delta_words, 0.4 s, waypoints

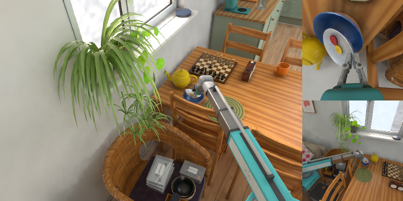R 220 1080 1134, -26 91 31, -19 27 -94, 2. Camera 1194, -5 70 72, 100 7 0

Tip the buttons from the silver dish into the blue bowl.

R left 6 up 8 near 6 tipnear 12 tipleft 13 close 2
